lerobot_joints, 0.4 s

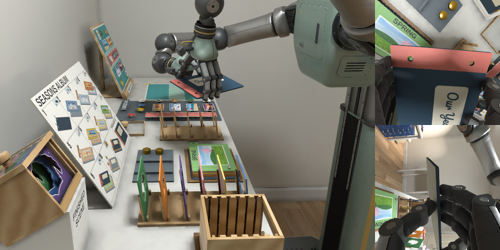R joints 68 34 -70 80 -65 68 27, 471 -1 219, -55 84 -1, -1 0 100, 3, tips 0 -11 144, 23 10 146, 0 10 147, -23 9 147. L joints 127 34 -114 114 -63 22 -62, 507 101 213, 11 -18 -98, 56 -80 21, 123, tips 0 74 145, 23 -67 147, 0 -67 147, -23 -67 147. Torso joints 724. Base. Camera 628 1124 471, -9 -93 -35, -100 9 1
{"right_j1.pos": 68.0, "right_j2.pos": 34.2, "right_j3.pos": -70.3, "right_j4.pos": 80.5, "right_j5.pos": -64.5, "right_j6.pos": 68.0, "right_j7.pos": 26.7, "right_grip.pos": 2, "right_thumb_x.pos": 0.0, "right_thumb_y.pos": -10.8, "right_thumb_z.pos": 143.9, "right_index_x.pos": 23.0, "right_index_y.pos": 10.4, "right_index_z.pos": 146.1, "right_middle_x.pos": 0.0, "right_middle_y.pos": 9.7, "right_middle_z.pos": 146.5, "right_ring_x.pos": -23.0, "right_ring_y.pos": 8.9, "right_ring_z.pos": 146.9, "left_j1.pos": 127.2, "left_j2.pos": 33.7, "left_j3.pos": -114.1, "left_j4.pos": 114.0, "left_j5.pos": -63.0, "left_j6.pos": 22.3, "left_j7.pos": -62.4, "left_grip.pos": 98, "left_thumb_x.pos": 0.0, "left_thumb_y.pos": 73.8, "left_thumb_z.pos": 145.3, "left_index_x.pos": 23.0, "left_index_y.pos": -67.0, "left_index_z.pos": 146.6, "left_middle_x.pos": 0.0, "left_middle_y.pos": -67.2, "left_middle_z.pos": 146.6, "left_ring_x.pos": -23.0, "left_ring_y.pos": -67.5, "left_ring_z.pos": 146.7, "t1.pos": 723.8, "forward.pos": 0.0, "left.pos": 0.0, "turn_left.pos": 0.0}

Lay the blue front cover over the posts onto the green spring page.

{"right_j1.pos": 68.2, "right_j2.pos": 34.4, "right_j3.pos": -70.2, "right_j4.pos": 80.6, "right_j5.pos": -64.7, "right_j6.pos": 68.2, "right_j7.pos": 26.9, "right_grip.pos": 17, "right_thumb_x.pos": 0.0, "right_thumb_y.pos": -20.1, "right_thumb_z.pos": 144.9, "right_index_x.pos": 23.0, "right_index_y.pos": 18.4, "right_index_z.pos": 146.1, "right_middle_x.pos": 0.0, "right_middle_y.pos": 17.7, "right_middle_z.pos": 146.5, "right_ring_x.pos": -23.0, "right_ring_y.pos": 17.6, "right_ring_z.pos": 146.8, "left_j1.pos": 127.5, "left_j2.pos": 33.6, "left_j3.pos": -113.9, "left_j4.pos": 113.8, "left_j5.pos": -63.3, "left_j6.pos": 22.6, "left_j7.pos": -62.3, "left_grip.pos": 86, "left_thumb_x.pos": 0.0, "left_thumb_y.pos": 61.4, "left_thumb_z.pos": 149.2, "left_index_x.pos": 23.0, "left_index_y.pos": -58.8, "left_index_z.pos": 147.9, "left_middle_x.pos": 0.0, "left_middle_y.pos": -59.1, "left_middle_z.pos": 148.4, "left_ring_x.pos": -23.0, "left_ring_y.pos": -59.3, "left_ring_z.pos": 148.1, "t1.pos": 723.9, "forward.pos": 0.0, "left.pos": 0.0, "turn_left.pos": 0.0}
